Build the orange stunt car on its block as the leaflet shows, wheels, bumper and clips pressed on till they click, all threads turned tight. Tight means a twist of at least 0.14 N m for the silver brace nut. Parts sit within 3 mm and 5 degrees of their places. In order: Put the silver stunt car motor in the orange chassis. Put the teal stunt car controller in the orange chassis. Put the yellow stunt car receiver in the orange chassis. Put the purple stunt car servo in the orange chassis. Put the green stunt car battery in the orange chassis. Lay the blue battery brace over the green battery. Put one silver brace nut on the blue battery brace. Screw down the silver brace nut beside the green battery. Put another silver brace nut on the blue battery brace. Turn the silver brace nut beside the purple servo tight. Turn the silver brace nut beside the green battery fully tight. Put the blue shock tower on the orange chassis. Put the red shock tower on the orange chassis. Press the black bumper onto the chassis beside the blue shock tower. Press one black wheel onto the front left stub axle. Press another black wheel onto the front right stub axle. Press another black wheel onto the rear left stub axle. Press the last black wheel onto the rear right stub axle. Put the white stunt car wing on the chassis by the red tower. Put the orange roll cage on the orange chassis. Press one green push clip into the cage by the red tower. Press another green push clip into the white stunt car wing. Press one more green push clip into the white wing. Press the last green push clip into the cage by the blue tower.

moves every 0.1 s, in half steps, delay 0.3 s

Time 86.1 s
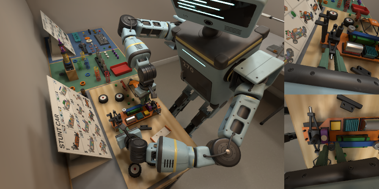C547 R506667391500600501417500445021e479588459 L477678355461553575588499547016e575636308

R499502498499614503500
R499502498499616503500
R499502498499616503500
R499500498499616503500e508482493
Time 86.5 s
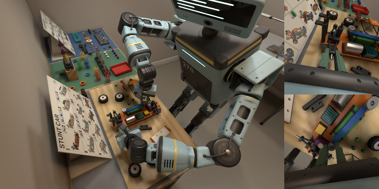C547 R507667391501600501404500528021e480585458 L477678355461553575588499547016e575636308

R499500498499616503500
R497500499499616503500
R497500499501616502500e511476491
R497500499501614502500
